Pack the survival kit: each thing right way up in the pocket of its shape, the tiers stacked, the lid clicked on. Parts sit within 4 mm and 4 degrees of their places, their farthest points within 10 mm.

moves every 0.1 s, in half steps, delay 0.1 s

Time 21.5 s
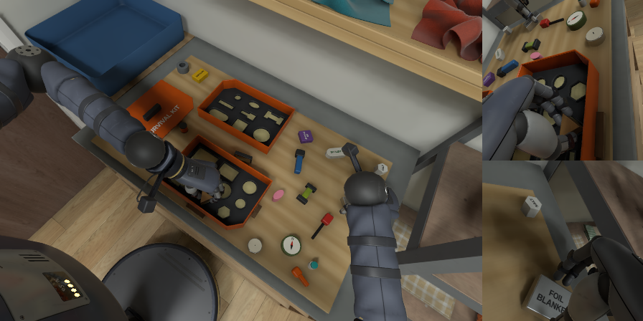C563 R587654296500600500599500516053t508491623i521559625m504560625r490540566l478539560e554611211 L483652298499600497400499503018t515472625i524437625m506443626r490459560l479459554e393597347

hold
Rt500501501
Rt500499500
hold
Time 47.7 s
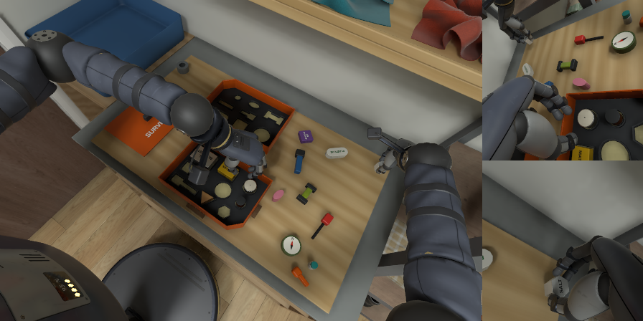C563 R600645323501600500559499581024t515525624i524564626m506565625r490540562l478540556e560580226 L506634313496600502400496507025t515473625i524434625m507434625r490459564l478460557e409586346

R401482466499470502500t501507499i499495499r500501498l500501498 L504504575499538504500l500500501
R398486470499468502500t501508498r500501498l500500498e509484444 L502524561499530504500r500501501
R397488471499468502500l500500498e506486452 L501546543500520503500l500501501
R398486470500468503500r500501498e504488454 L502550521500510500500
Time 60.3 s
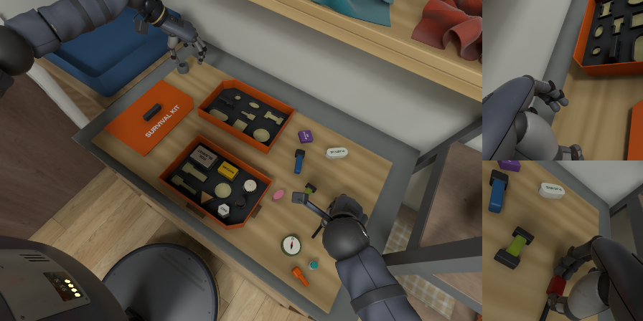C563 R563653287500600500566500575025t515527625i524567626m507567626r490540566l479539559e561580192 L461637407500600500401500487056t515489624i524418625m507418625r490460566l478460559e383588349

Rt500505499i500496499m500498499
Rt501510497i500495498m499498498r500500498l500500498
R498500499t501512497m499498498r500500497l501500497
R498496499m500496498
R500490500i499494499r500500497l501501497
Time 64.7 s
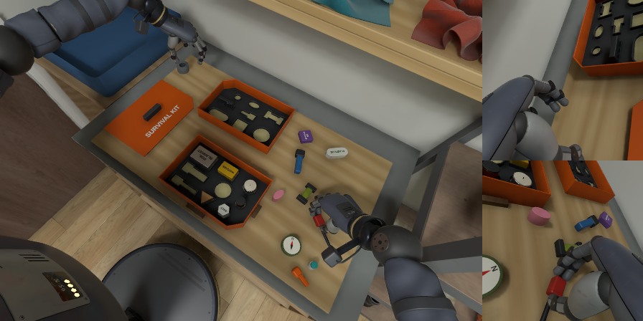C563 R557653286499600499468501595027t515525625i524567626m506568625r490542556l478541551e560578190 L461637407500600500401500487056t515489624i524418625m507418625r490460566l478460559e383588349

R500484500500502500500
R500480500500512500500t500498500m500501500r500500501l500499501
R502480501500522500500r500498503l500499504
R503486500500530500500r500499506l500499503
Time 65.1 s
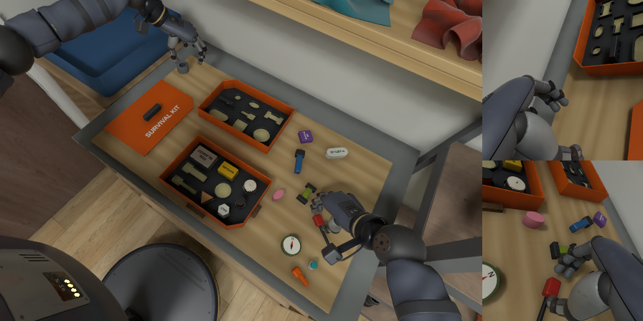C563 R557649286499600499477501597032t515523625i524570626m506570625r490541557l478541553e560577188 L461637407500600500401500487056t515489624i524418625m507418625r490460566l478460559e383588349

R500490500498534499500r500499504l501499506
R502492501500536500500r500500503
R502494501500536500500r500500502l501499504
R500496500500536500500r500500502l500500502e501492498
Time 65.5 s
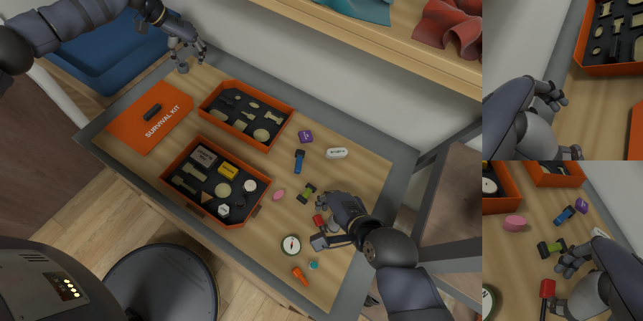C563 R558647286499600499503501600032t515523625i524570626m506570625r490540562l479539558e559576185 L461637407500600500401500487056t515489624i524418625m507418625r490460566l478460559e383588349

R502496501500536500500m500501500r500500502l500500501
R502496501500536500500r500500502
R502498501500536500500r500500502
R502496501501536498500
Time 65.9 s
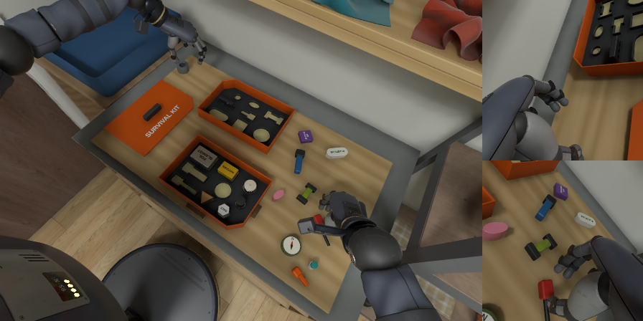C563 R558646286499600499531501595033t515523625i524570626m506571625r490540565l479539559e559576186 L461637407500600500401500487056t515489624i524418625m507418625r490460566l478460559e383588349

R502496501501536498500
R502498501500536500500
R502498501500536500500
R502498501500536500500
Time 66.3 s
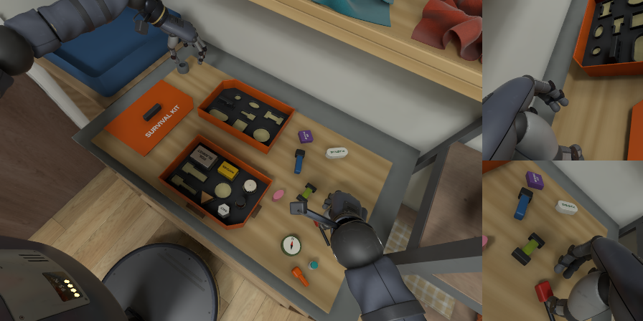C563 R558646286499600500555500583033t515523625i524570626m506571625r490540566l479539559e560577188 L461637407500600500401500487056t515489624i524418625m507418625r490460566l478460559e383588349

R502498501500536500500
R501498498498536499500
R500498500498534499500e506496529
R502498501500534500500
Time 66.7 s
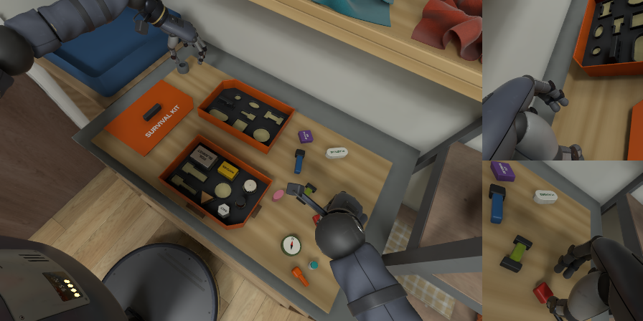C563 R559645286500600500576500565033t515523625i524570626m506571625r490540566l479539559e561577194 L461637407500600500401500487056t515489624i524418625m507418625r490460566l478460559e383588349

R502500501500536500500
R503502500498536499500
R502502501498534499500
R502504501500530500500
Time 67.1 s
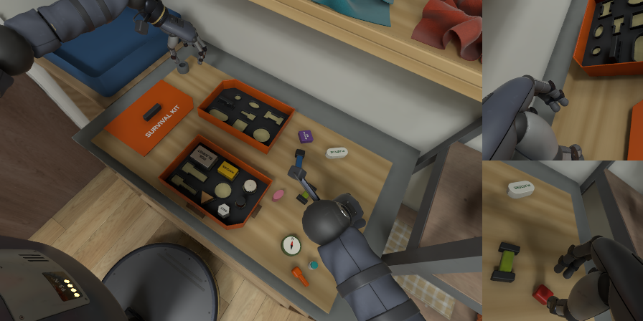C563 R559645286500600500591500542033t515523625i524570626m506571625r490540566l479539559e562578201 L461637407500600500401500487056t515489624i524418625m507418625r490460566l478460559e383588349

R502506501500524500500
R500504500
R500502500500504500500
hold
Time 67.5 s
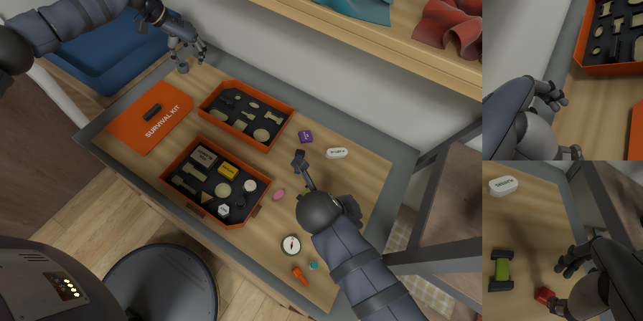C563 R560646287500600500595500532033t515523625i524570626m506571625r490540566l479539559e562579204 L461637407500600500401500487056t515489624i524418625m507418625r490460566l478460559e383588349

hold
Rt500495499i499498500m499498500
hold
Rt499494499i499498500
Rt499495500i499498500m499498500
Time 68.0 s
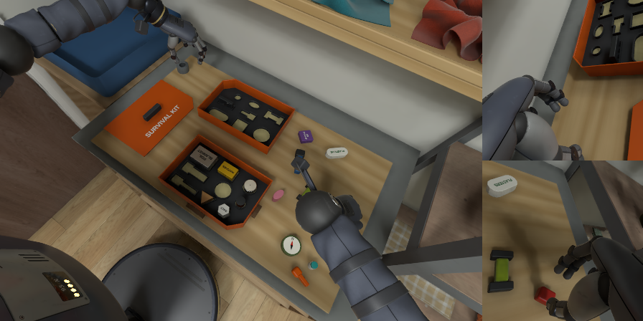C563 R560646287500600500595500531035t515519624i523569626m505569625r490540566l479539559e562579204 L461637407500600500401500487056t515489624i524418625m507418625r490460566l478460559e383588349

Ri499498500
Ri499498500m499498500
Ri499498500m499498500
Ri499498500
Rm500498500
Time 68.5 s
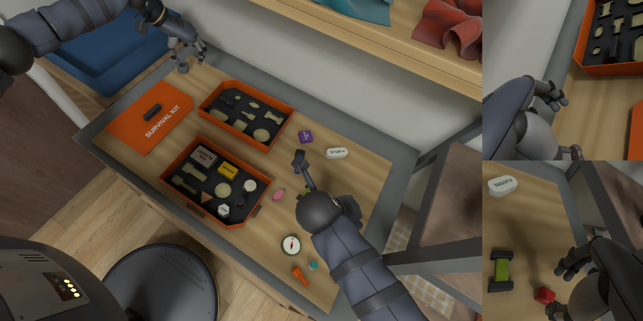C563 R560646287500600500595500532036t514515624i521565626m504566625r490540566l479539559e562579204 L461637407500600500401500487056t515489624i524418625m507418625r490460566l478460559e383588349

Ri500498500m500498500
Ri500498500
Ri500498500m500498500
R498502499i500498500m500498500
R497514500498496499500i500497500
R499526502497492500500m500498500
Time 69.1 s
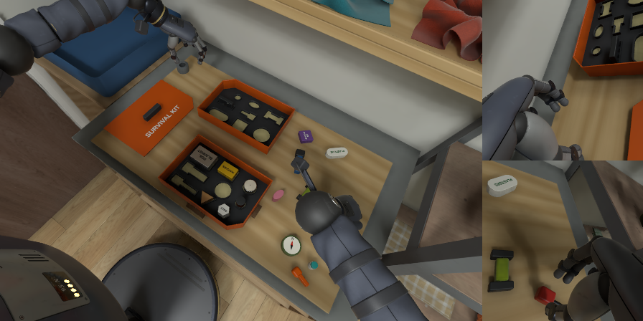C563 R559648287500600500595500533033t514515624i521562626m504563625r490540566l479539559e562579204 L461637407500600500401500487056t515489624i524418625m507418625r490460566l478460559e383588349

R499530502500494500500i500497499m500498500e500504503
R500528500m500498500
R500516500m500498500
R500506500
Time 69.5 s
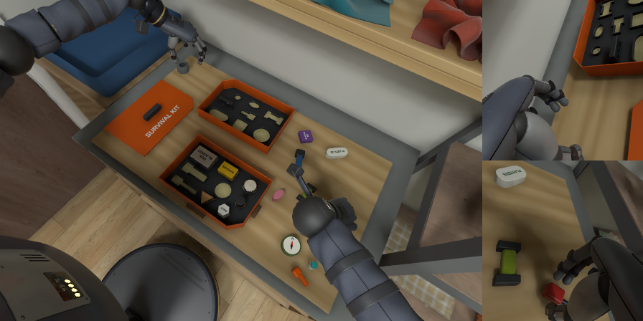C563 R559653287500600500594500535030t514515624i521559625m504561625r490540566l479539559e562580205 L461637407500600500401500487056t515489624i524418625m507418625r490460566l478460559e383588349

hold
hold
Rt501508500i502498500m502496500 L495510506500494500500t500497500i500503500m500503500
R500502500t501509500i502497500 L488520516500488500500t500495500i500502500m500502500
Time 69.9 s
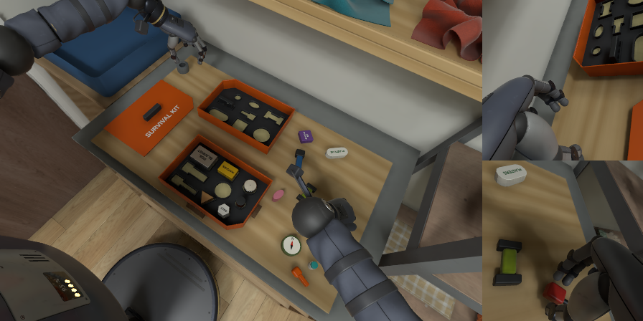C563 R559653287500600500594500535028t514516624i522559625m504559625r490540566l479539559e562580205 L460638408500600500401500485055t515488624i524418626m507419625r490460566l478460559e382588349

Rt501508500i502497500m502495500 L479530525500484500500t500497500i500503500m500502500
R500502500t500507500i501496500m501495500 L473532533500478500500t500496500m500502500
Rt500501500i500496500m500495500 L469522539500474500500t500501500i500501500m499500500
Rt500505500i500499500m500499499 L470510537500474500500t500501500m500501500
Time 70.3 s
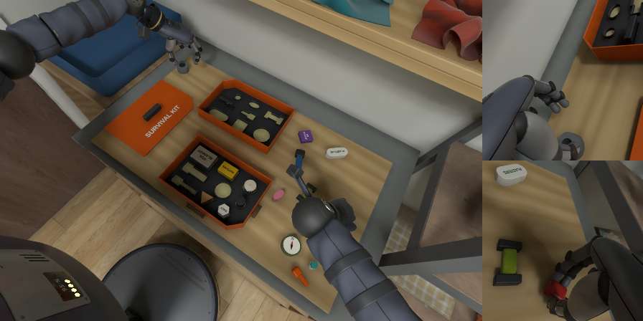C563 R559654287500600500594500535018t515522625i524556626m507555626r490540566l479539559e562581205 L455644415500600500405500470049t515484624i524421626m506421625r490460566l478460559e382590349

Rt501510498i499498498m499497497r500500498l500500498 L479508529500480500500t500501500
R498502499t501512497r500500497 L487512518500488500500
Rt501513498i499495499m500494498l501500497 L495508506
Rt501511498i499494499r500500497
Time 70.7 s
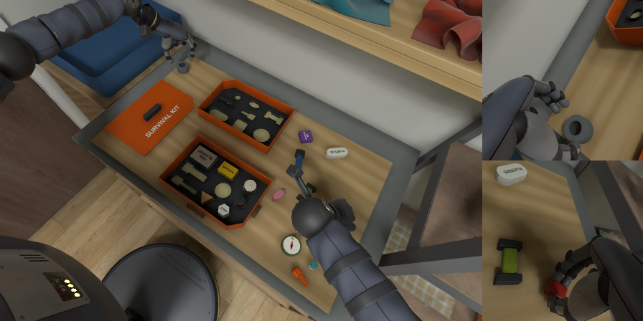C563 R559654287500600500594500535017t515524624i524556625m506555625r491540563l479539557e562581205 L451646419500600500408500460050t515485624i524421626m506421625r490460566l478460559e381591349

R500496500m500493498r500500497l501501498
R500490500l500500498
R500474500r499500497l500500498
R497454500
